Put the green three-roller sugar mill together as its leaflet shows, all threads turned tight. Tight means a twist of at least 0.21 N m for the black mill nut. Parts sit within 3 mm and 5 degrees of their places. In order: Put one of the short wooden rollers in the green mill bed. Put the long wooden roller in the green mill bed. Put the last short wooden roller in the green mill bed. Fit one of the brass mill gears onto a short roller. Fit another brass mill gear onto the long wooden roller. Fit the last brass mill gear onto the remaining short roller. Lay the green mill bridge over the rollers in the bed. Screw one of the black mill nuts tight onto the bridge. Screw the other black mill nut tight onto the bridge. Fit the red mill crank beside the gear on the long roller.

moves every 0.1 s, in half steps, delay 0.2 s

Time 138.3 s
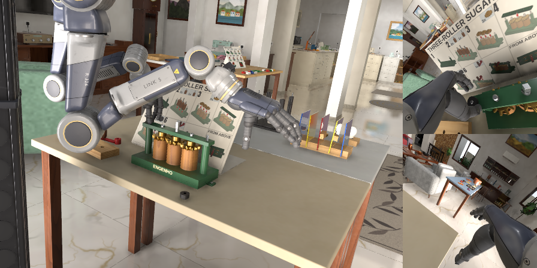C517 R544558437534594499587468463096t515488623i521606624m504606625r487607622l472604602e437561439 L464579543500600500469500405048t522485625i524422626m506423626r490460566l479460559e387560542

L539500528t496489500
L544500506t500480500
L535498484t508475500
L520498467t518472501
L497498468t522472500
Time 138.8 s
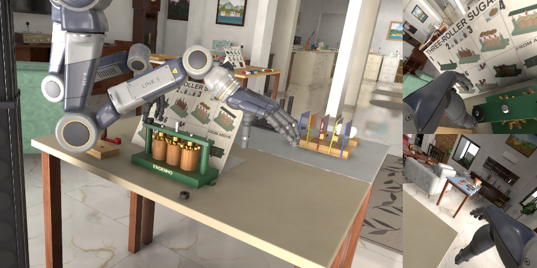C517 R543558437534594499587468463096t515488623i521606624m504606625r487607622l472604602e437561439 L466580549498600500469499405064t500502622i524422626m506423626r490460566l479460559e389560539

L479498481t523474499
L470500509t515478497
L472498535t509483497
L494498552t503484498
L515500557t499482498
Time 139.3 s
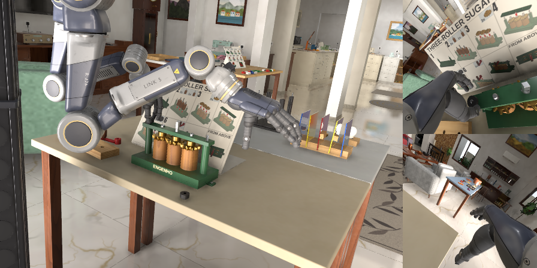C517 R544558437534594499587468463096t515488623i521606624m504606625r487607622l472604602e438561439 L464580543500600500469500405045t521482624i524422626m506423626r490460566l479460559e387560542

L534500542t496474497
L539500520t495466497
L523502489t490472496
L504500460t490502501
L478498459t491515503
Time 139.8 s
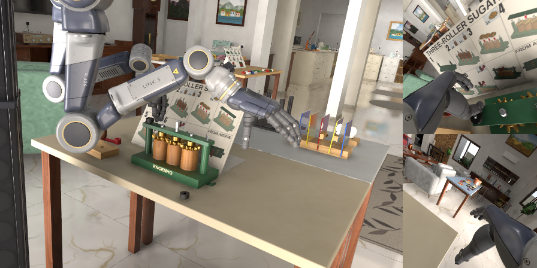C517 R544558437534594499587468463096t515488623i521606624m504606625r487607622l472604602e438561439 L468580550500600500470500405034t526472623i524422626m506423626r490460566l479460559e390560539

L461498470t493517503
L469498481t494515502
L481500487t490511501
L492500490t496505500
L496500494t499500500
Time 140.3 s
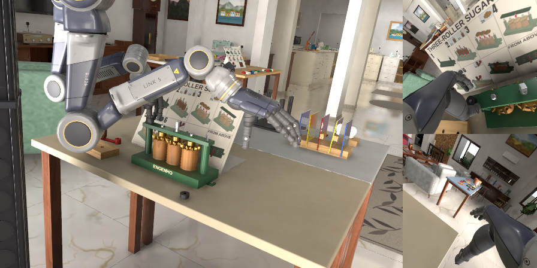C517 R544558437534594499587468463096t515488623i521606624m504606625r487607622l472604602e437561439 L464580541500600501470500405044t518481624i524422626m506423626r490460566l479460559e389560541

Lt501498500
hold
L498498498
hold
Lt501495500i500505500m500505500
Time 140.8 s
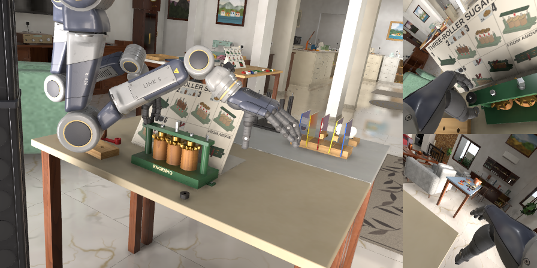C517 R544558437534594499587468463096t515488623i521606624m504606625r487607622l472604602e437561439 L463580540500600500470500405046t514484625i524422626m506423626r490460566l479460559e389560541

Lt501488500i500512500m500513500
Lt500487500i500512500
Lt500488500i500513500m500513500
Lt500489500i500509500m500503500
Lt501495498i499502499m500504498r500500499
Lt502485494i499504497m499508495r500500497l500500498
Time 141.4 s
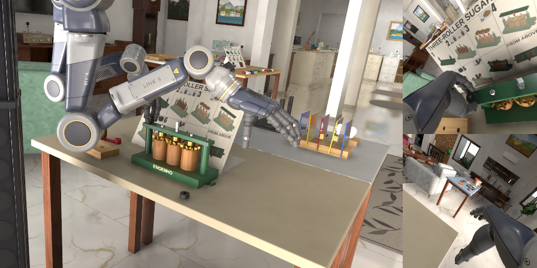C517 R544558437534594499587468463096t515488623i521606624m504606625r487607622l472604602e437561439 L463580540500600500470500405024t515473625i524434626m506434626r490460566l479460559e389560541

Lt502480491i498507496m499512494
Lt501485495i499506498m499509496r500500497l501500497
Lt501483495i499507498m500511496r500500497
Lr500500497l501500498
Lr500500497l500500498
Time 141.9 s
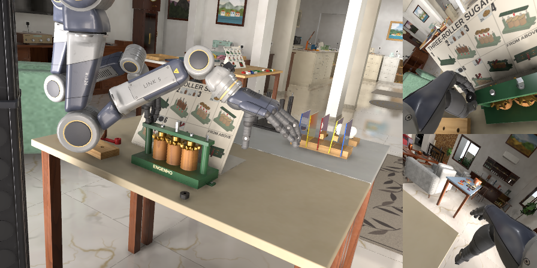C517 R544558437534594499587468463096t515488623i521606624m504606625r487607622l472604602e437561439 L464580540500600500470500405019t515470624i523437625m506435625r490460563l479460557e389560541

hold
Lr500500497l500500498
hold
Lt500483495r500499498l500499498
L498498500500502500500
L498498500500516500500
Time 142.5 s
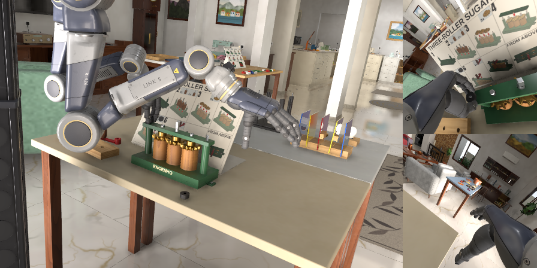C517 R544558437534594499587468463096t515488623i521606624m504606625r487607622l472604602e437561439 L463580540500600500470500405019t516470624i524438625m506435625r491461558l479460553e389560541

L498498500500532500500r499499499l500499499e473494525
L498498500500540500500
L498498500500540500500
L498498502500540498500r500498499
L498498500500540498500
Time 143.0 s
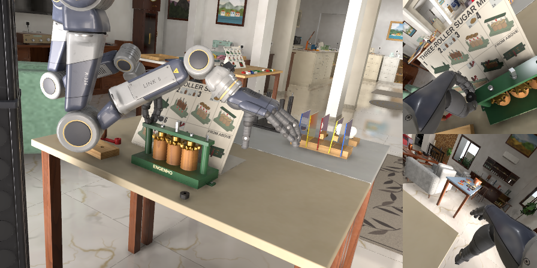C517 R544558437534594499587468463096t515488623i521606624m504606625r487607622l472604602e437561439 L463580540499600500447500415019t516470624i524438625m506436625r490459557l478459552e384559545

L498498500500540500500t500481494m499511496
L498498502500540500500t500482494
L498498502500540500500m500510496
L498498500500540500500t499480493i499507498m500511495e471484527
L498498502500540498500t499477492i499508498m500512495
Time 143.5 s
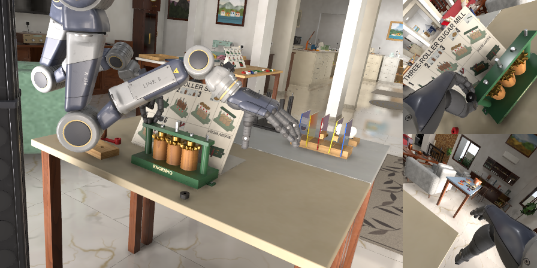C517 R544558437534594499587468463096t515488623i521606624m504606625r487607622l472604602e437561439 L463580540499600500419500442018t516471624i524438625m506436625r490457556l478458551e374555552

L498498502500538498500t499479493i499507498m500511495l500500499
L500498502500522500500t499481494i499506499m500510496
Lt499478493i499507498m499512496
Lt499476491i498508497m499513495
L500498502500500498500t499474490i498509497
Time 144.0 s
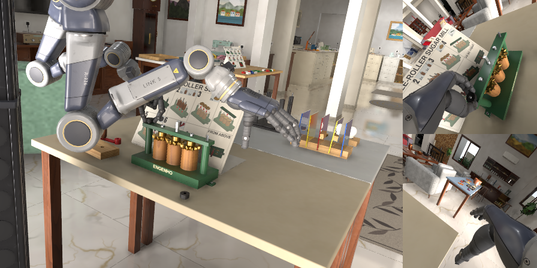C517 R544558437534594499587468463096t515488623i521606624m504606625r487607622l472604602e438561439 L463580540500600500405500468018t516471624i524438625m507437625r490457556l478458551e367551557

Lm500513494
hold
L500498502500500500500t499470488i499511496m500515493
L500498502500510500500t500465484i498514495m499518491
L500498500500522500500t500464483
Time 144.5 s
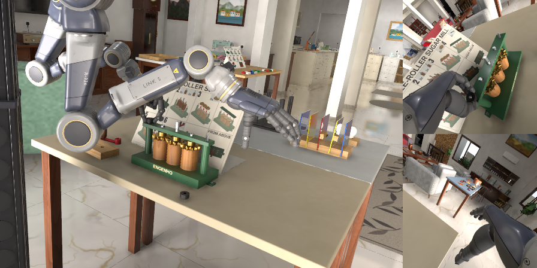C517 R544558437534594499587468463096t515488623i521606624m504606625r487607622l472604602e438561439 L463580540500600500405500469018t516471624i523439625m506437626r490457556l478458550e367551557

L500498502500526500500t501463483
L500498502500526500500
L500498502500526500500
L500498502500528500500
L500498500500528500500t497464483i498515494
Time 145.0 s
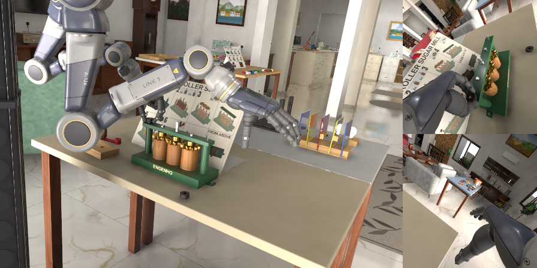C517 R544558437534594499587468463096t515488623i521606624m504606625r487607622l472604602e437561439 L463580540500600500401500489017t518470624i524439625m506438625r490457556l478458550e365549559

L500498500500526500500e501494518
L500498500500526500500
L500498500500528500500
L500498500500528500500
L500498500500528500500t494464483i497514494
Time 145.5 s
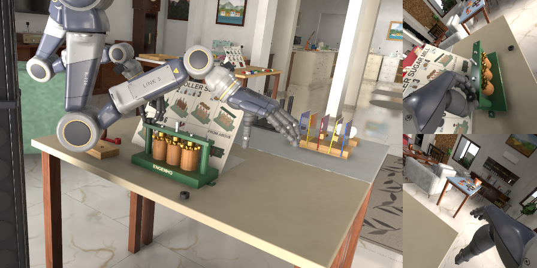C517 R544558438534594499587468463096t515488623i521606624m504606625r487607622l472604602e437561439 L463580540500600500401500515016t519470624i525439625m506438625r490457556l478458550e365547563

L500498500500528500500
L500498502500528500500e513496523
L502498502500528500500t492465483i497512496
L502498502500526500500
L502498502500516500500
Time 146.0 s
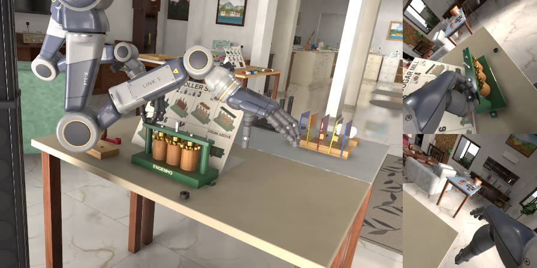C517 R544558437534594499587468463096t515488623i521606624m504606625r487607622l472604602e437561439 L463580540500600500409500540015t521469624i525440624m505438625r490457556l478458550e367546568

hold
Lt489465483
hold
L502498502500502500500
L502500502500512500500t488465483i497511496
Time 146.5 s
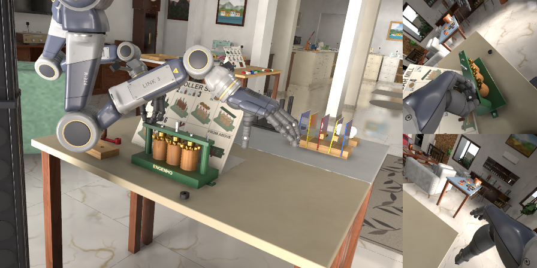C517 R543558437534594499587468463096t515488623i521606624m504606625r487607622l472604602e438561439 L463580539500600500413500549015t521469624i525441624m505438625r490457556l478458550e368546570

L502500502500524500500
L502498502500528500500
L502498502500528500500
L502500502500528500500
L504500502502526500500
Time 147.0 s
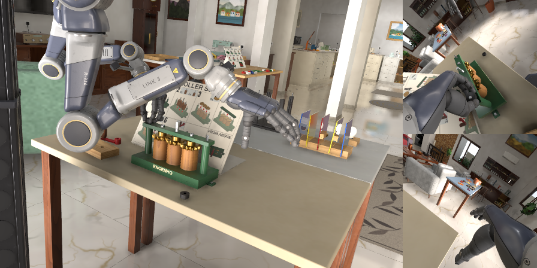C517 R543558437534594499587468463096t515488623i521606624m504606625r487607622l472604602e438561439 L463580539500600500422500562015t521469624i524440625m505438625r490457556l478458550e370546572

L504498502502518500500
hold
hold
L502500502500512502500
L502500502500524502500e525494523
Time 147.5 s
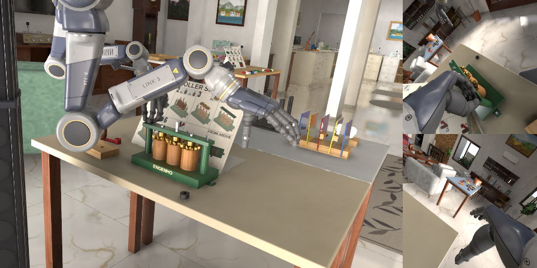C517 R543558438534594499587468463096t515488623i521606624m504606625r487607622l472604602e438561439 L463580540500600500432500573014t522469624i524440625m505438625r490457556l478458550e374545575

L504500502500528500500m501518491
L504500500500530500500
L502500500500530500500
L506498504502526500500i499508497m498516492
L508498506502516500500
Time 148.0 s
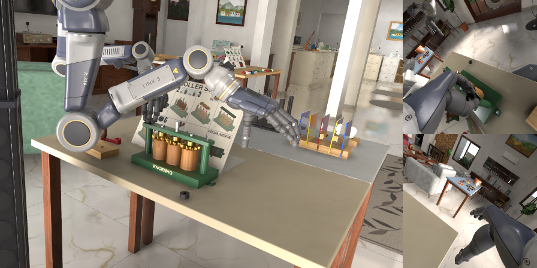C517 R543558437534594499587468463096t515488623i521606624m504606625r487607622l472604602e438561439 L462580539500600499450500587013t522468624i523443624m508438625r490457556l478458550e379544580

hold
L510500506t497469485i497511495m497517492
hold
Lt497478491i498508497m499514494
L512496507t495497499i500502499m501504498
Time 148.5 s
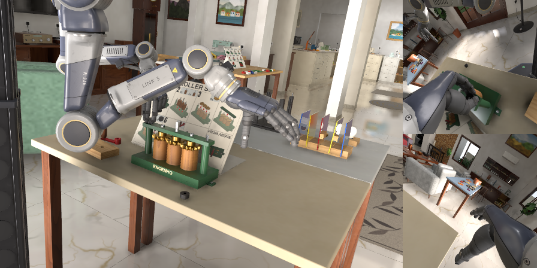C517 R543558437534594499587468463096t515488623i521606624m504606625r487607622l472604602e438561439 L462579539500600500459500591008t524463623i524444624m507437625r490457556l478458550e382543582

L510492510t495513505i501498501m501497501
L503488512t495518505i501496500m501494501
L500488510t494518505i501495500m501492501
L500488508t494516504i501495500m501493500
L496486500t493520502i500487501m500488500r500500503l500501503
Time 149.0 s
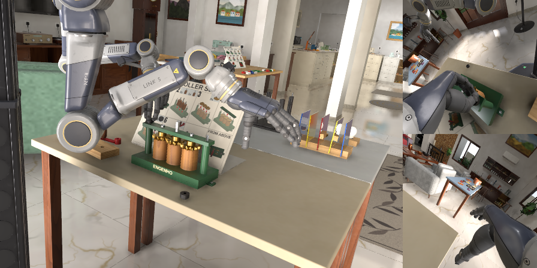C517 R544558437534594499587468463096t515488623i521606624m504606625r487607622l472604602e438561439 L464577539501600500459500591005t526459621i524442623m507437625r490457556l478458550e383543583

L496488498t493515502i500487502m500491500r500501504
L496492496t494510501i499489501m499494500r500502507l501502506
Lt496503501r500501504l501501503
Lr500499504
Lr500500502l500500502
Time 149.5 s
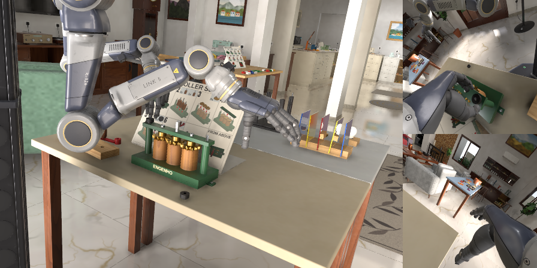C517 R544558437534594499587468463096t515488623i521606624m504606625r487607622l472604602e437561439 L463574540500600500459500591041t517481624i524427625m507425625r490459561l478460555e384542584

Lr500500502
hold
Rr500499500 Li500499500r500501501l500500502
Ri501500500m501500500r500480501l501492504 Lr500501501
Ri502500500m502500500r501448487l503463506
Ri502500500r502437457l507439486 Lr500500501l501500501
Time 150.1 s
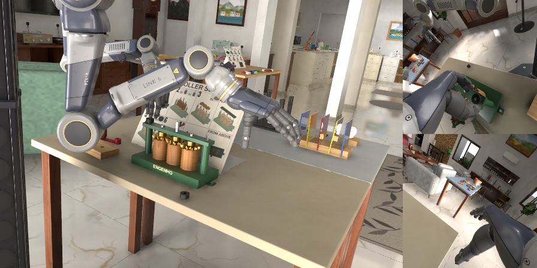C517 R544558438534594499587468463096t515488623i521606624m504606625r487607622l472604602e437561439 L463574540500600500458500591042t515482625i524425625m506425625r490459565l478461558e384542584

Rr502457447l506445457
Rr502485460l504473453
Rr501498486l501496471
Rr500500498l500501493
R496502500t500504501i500496500m500496500r500500497l501500497 L496496502t500504499i500496500m500496500
